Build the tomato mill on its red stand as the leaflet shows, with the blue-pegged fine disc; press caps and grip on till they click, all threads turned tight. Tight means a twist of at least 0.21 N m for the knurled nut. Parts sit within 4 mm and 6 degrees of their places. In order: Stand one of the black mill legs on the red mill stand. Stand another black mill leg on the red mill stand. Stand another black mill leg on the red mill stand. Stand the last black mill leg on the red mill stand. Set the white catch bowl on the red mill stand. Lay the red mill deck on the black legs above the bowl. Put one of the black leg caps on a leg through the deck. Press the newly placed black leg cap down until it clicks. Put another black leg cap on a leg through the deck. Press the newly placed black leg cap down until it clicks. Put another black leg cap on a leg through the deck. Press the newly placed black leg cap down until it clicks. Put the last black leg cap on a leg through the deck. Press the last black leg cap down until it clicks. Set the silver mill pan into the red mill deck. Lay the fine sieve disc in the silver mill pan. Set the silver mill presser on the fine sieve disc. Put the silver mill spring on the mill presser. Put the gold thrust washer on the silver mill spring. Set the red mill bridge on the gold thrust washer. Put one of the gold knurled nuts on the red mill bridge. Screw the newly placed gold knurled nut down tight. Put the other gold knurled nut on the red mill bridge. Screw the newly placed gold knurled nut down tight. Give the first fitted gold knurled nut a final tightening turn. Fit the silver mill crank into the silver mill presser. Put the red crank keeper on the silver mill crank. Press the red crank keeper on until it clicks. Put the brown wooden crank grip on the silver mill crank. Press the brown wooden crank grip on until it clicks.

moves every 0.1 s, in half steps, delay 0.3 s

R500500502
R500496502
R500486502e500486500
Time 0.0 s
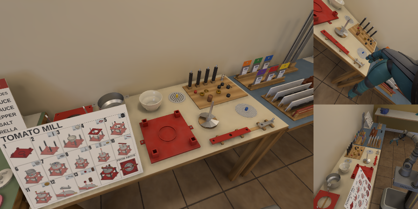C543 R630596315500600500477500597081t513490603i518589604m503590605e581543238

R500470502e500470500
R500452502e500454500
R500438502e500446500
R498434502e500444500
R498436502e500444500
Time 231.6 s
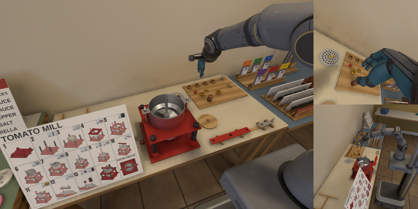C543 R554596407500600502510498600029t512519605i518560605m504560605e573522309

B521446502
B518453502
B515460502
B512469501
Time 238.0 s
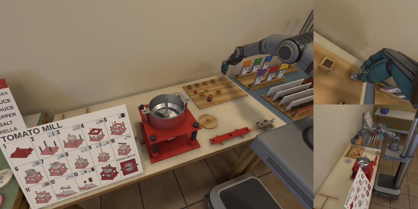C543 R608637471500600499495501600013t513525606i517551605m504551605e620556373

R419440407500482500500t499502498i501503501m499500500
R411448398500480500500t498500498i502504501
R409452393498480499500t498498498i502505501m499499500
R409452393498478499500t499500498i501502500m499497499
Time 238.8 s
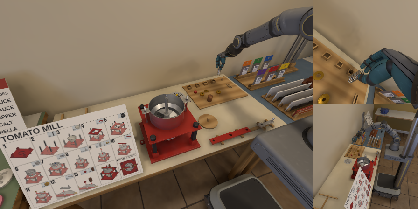C543 R586616447500600500478500598012t511527603i519553606m503551605e613530354

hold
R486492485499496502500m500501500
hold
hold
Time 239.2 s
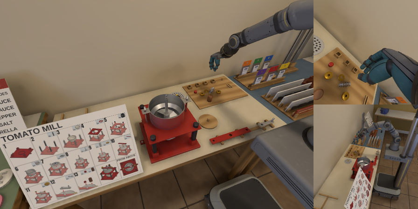C543 R573609432500600500469500595010t511528604i518551606m503550605e610524345

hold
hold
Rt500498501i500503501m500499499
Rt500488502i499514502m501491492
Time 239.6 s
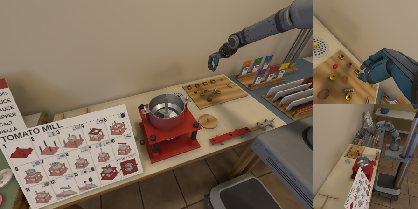C543 R572609431499600500468500595010t511529604i518551606m503551605e611524344

Rt500475502i497527501m501485477
Rt501467499i496532498m501486468
Rt501471497i496524496m501495470
Rm501499482
Rt501492498m501500492
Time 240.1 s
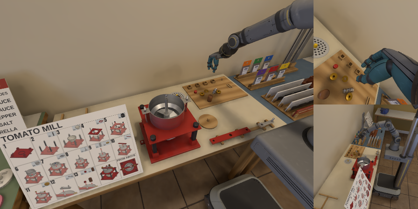C543 R572609431499600500468500595030t511513607i516571608m504539590e611524345

Rm500500496
Ri500503499m500501497
R502504501501498498500t500509501i500495500
R506514500505492493500t500511501i500489501
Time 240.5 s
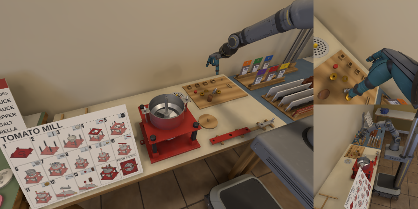C543 R572609431499600500468500595059t513490603i513586605m505536565e611524345

R508528501511486487500t500512501i500488501m500500499
R513544500515478482500t500512500i500492499
R515556501519472477500t500512500i500493499
R519564500522468474500t500511500i500491500
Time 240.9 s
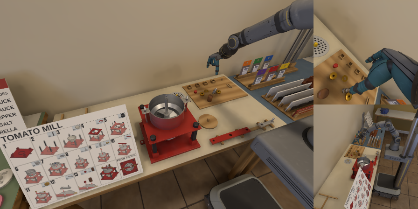C543 R573611431502600502465499594044t513500605i513576606m505537563e610524345

R519568500523466472500t500511500i500488500
R519568500525464471500t500501500i500498500
R519570500523464470500t500506499i500494499m500500499
R519570500523464470500t500500499i500496500m500500501
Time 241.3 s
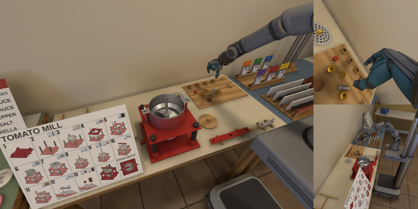C543 R575620432514598514450495586026t513513605i513566606m505537562e607527346

R522570499523466470500t500503500m500500501
R522570499525466471500t500502500i500497500m500500501
R520568499525466473500t501509499i501492498m500500498
R519564500522468474500t500499500i500499500m500500499
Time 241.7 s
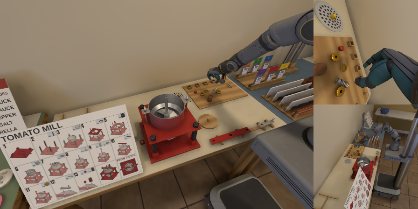C543 R579631432526592530433495574020t513516604i513561606m505536563e600532347

R516554502519472477500t499500500i500502500
R513542500515478482500t499498501i499504501m500500501
R509530499511484487500
R506516500
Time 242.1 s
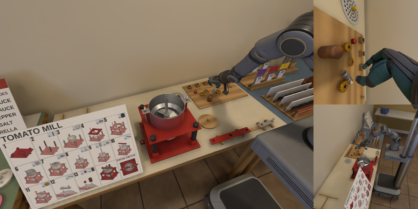C543 R582641432533583545421498561016t513519604i513558605m505536562e592541347

hold
hold
hold
R500516500500502500500
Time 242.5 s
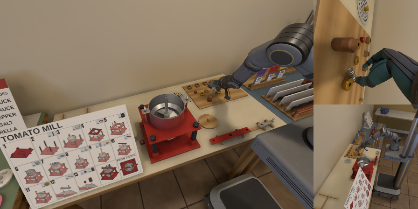C543 R583645432534579551417500555017t513519605i513560606m505536562e589545347

R500530500500504500500
R501540503
R504538506
R506530508
R506522508
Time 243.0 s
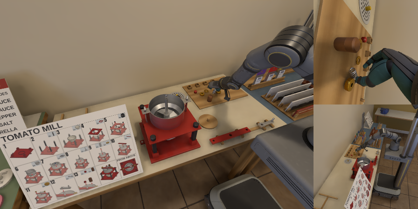C543 R583647432535579551417500556017t513519605i513560606m505536562e587548347

R504512506
R503506503
hold
hold
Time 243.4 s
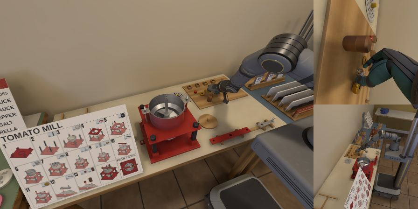C543 R583652433535579551417500556017t513519605i513560606m505536562e587552349

hold
Rt500507500i500494500
hold
Rt500507500i500494500
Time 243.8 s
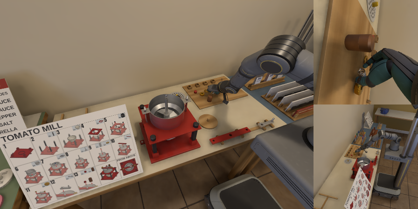C543 R583653434535579551417500556017t513519605i513560606m505536562e587552349

Rt500506500i500494500
Rt500501500
Rt500505498i501494498
Rt501510497i502490497m500500498
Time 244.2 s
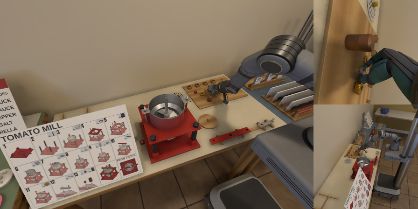C543 R583653434535579551417500556008t513525605i513555606m505536562e587552349

Rt501514495i502488495m500500497
Ri502489496
Rt501514496i502488496m500500497
Rm500500497
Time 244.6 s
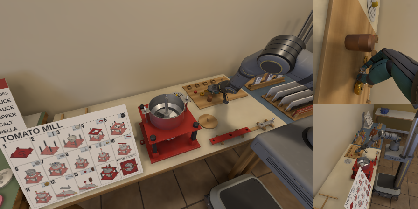C543 R583653434535579551417500556006t513526605i513552605m505537561e587552349

hold
hold
R502494501m500500497
R502486501
R502470501
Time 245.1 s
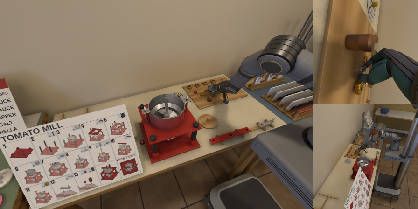C543 R583653434535579551417500556006t513527604i513553605m505537557e587552349

R502458501497502503500m500501498
R505458498493508513500
R508466494487514525500
R511474493483520534500
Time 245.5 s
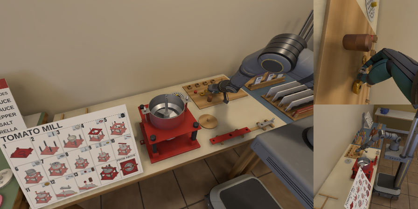C543 R583650434535579551417500556006t513527604i513553605m505537555e588549348

R513478492481522540500
R512480491481524542500
R512482491481524542500
R512482491479524541500
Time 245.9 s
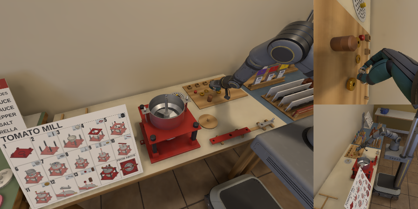C543 R584645433528586544422493563006t513527604i513553605m505538553e595542351

R513484492479524541500
R513484492478524543500
R514486490480524544500
R514488490481524542500
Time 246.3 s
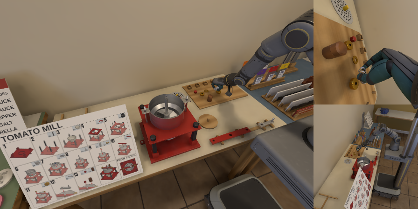C543 R585643431512594532434484574006t513527604i513553605m505538553e605536355

R512488490481524542500
R514492490479524541500
R514492490481522542500t502513496m500500499
R514496490481522542500
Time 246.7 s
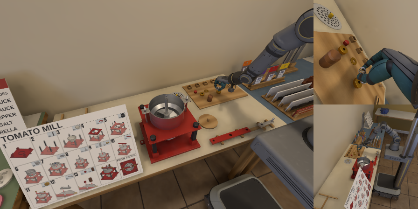C543 R587641429493597522449478583006t513527604i513553605m505538553e614534359

R513500488481524542500e541504517
R512502490479524541500e536508517
R513504488479524541500
R515506488479524541500
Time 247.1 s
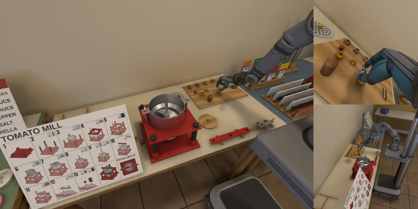C543 R588640427473595514465477591006t513527604i513553605m505538552e622533361

R513508488480524544500
R513510488480524544500
R513512488481524542500
R513512488481524542500
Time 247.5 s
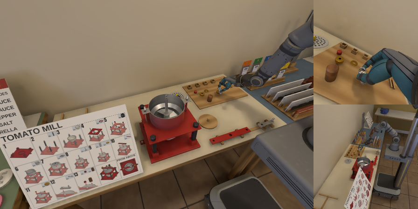C543 R589640425454588509483481597006t513527605i513553605m505538552e628535364

R513512488481524542500
R513510488481524542500
R512508490481522540500
R510506491485516529500
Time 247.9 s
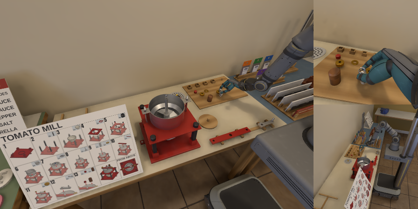C543 R590642422436576508499489599006t513527605i513553605m505538552e634538367

R504502495
hold
hold
hold
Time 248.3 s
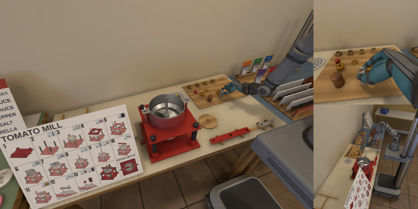C543 R592643421423563510512499599006t513527605i513553605m505538552e639541369

R502506501
R502510501
R502514501
R500512500
R500510500
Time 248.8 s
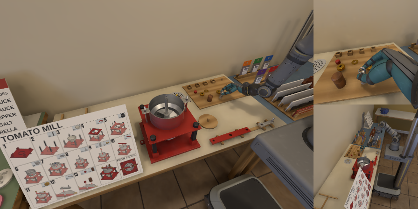C543 R592643421422561510513500599006t513527605i513553605m505538552e639542370

hold
hold
hold
hold
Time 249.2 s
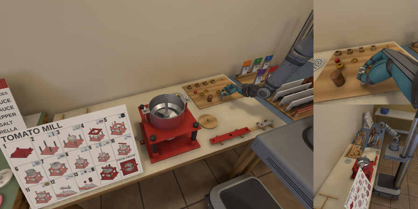C543 R592645421422562510513500599006t513527605i513553605m505538552e639544371

Rt501507498i500493498
R500500500t500499500i500499500
Ri500501500
Rt500499500i501502500
Rt500499500i500502500
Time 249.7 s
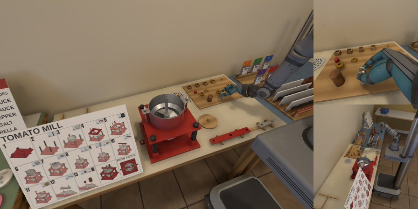C543 R592645421422562510513500599007t513526605i513553605m505538552e639544371

Rt500497500i500503500
Rt500492500i500507500m500499504
Ri500505500m500499505
Rm500500505
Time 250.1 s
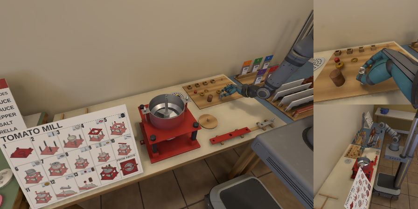C543 R592645421422562510513500599010t513524605i513556606m505538552e639544371

Rm500500505
Rm500500505
hold
hold
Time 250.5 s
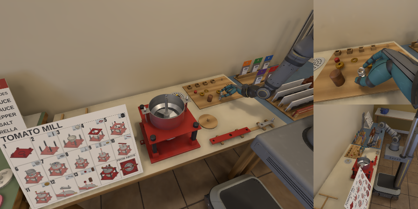C543 R592645421422562510513500599019t513517605i513561606m505537557e639544371

Rm500500501
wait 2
R502482501
R502466501
R500454500501500498500
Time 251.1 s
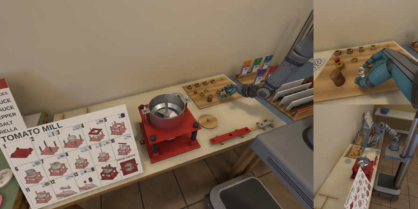C543 R592645421422562510513500599020t513517605i513561606m505537562e639544371

R500456500500498494500
R500468500
hold
hold
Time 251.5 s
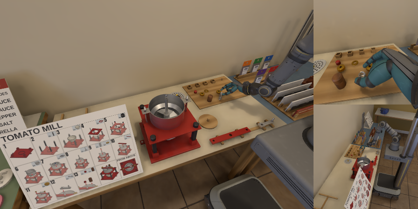C543 R592640421422562510513500599020t513517605i513561606m505537562e639539368

hold
hold
Ri500502500m500500501
Rt500494501i500509501m499501510
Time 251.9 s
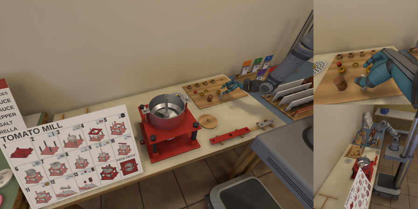C543 R592638420423564509512500599020t513517605i513561606m505537562e639537366

Rt499484501i502518501m498508527
Rt500477499i504523499m498532539
Rt500478497i504519497m499550532
Rm500539517
Rm501524503
Rm500511500
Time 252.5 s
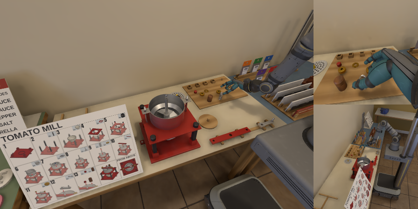C543 R592638420423564509512500599055t513500605i516582606m503553597e639537366

Rt500499500m500507499
R500498500501500498500t500510501i500492501m500496499
R497496501501496492500t500516502i500486502m500489500
R497494501502494482500t500516501i500484501m500488500
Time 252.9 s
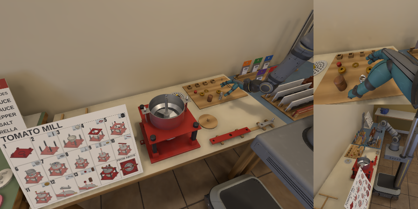C543 R592638420423564509512500599081t513489603i517589604m504587606e639537366

R495492502502490471500t500513500i500487500m500488500
R495490502503486461500t500511500i500489500m500488500
R495490502504484455500t500510500m500488500
R493490502504482453500t500504500i500495500m500495500
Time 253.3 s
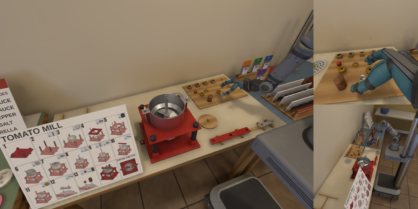C543 R592637421427568508510499600059t513504605i517574605m504578605e637535365

R494492500502482452500t500503500i500496500m500495500
R494494500502482452500t500499500i500499500m500499500
R494494500503484450500t501510499i500493499m500495499
R491496501503484450500t500502500i500499500m500498500
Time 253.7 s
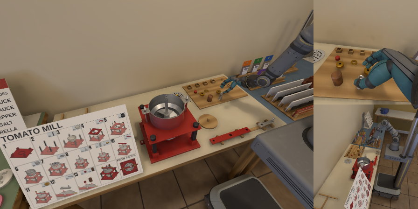C543 R591636421444583504501496600039t513514604i517565605m504566605e631530360

R491498501503484450500t500509499i500493499m500496499
R491498501504482453500t499497500i500502500m500500501
R492500499504484455500m500501500
R494500500504486459500
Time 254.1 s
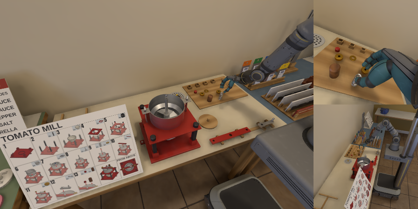C543 R591636421468595500490496599031t513518604i517561605m504562605e622527355

R496500501503488467500
R497498501502492477500
R499498502
R500500500500498494500
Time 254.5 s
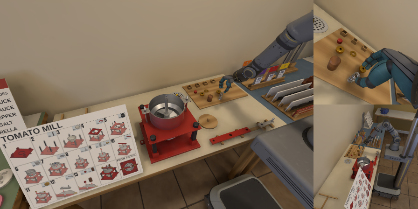C543 R590637420492600500481499598034t512516604i517562605m504563605e611527350

hold
hold
hold
R499516502
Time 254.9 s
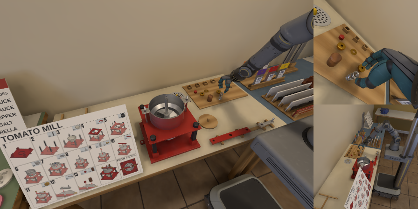C543 R590637421499600500478500598034t512516604i517562605m504563605e609528349

R499532504
R499542504
R499540502
R502530501
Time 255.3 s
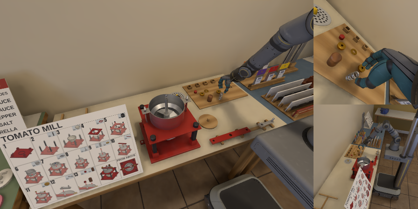C543 R590638420500600500478500598034t512516604i517562605m504563605e608529350

R500520500
R502510501501500498500
hold
hold
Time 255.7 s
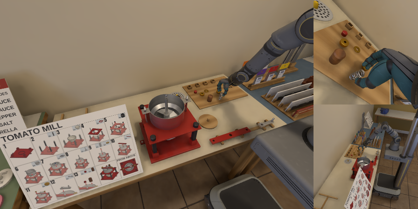C543 R590644421500600500478500598034t512516604i517562605m504563605e605533352

R500500500500500500500
hold
hold
Rt501506501i501497501m499497501
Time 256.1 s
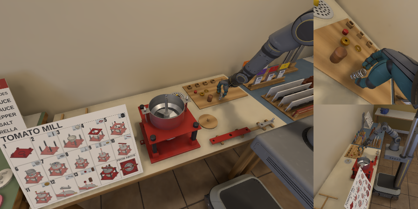C543 R590645421500600500478500598034t512516604i517562605m504563605e604533352

hold
Rt501506501i501497501m500497501
Rt501508500i500497501m500496501
Rt501507499i500496500m500496500
Ri500495499m500495499
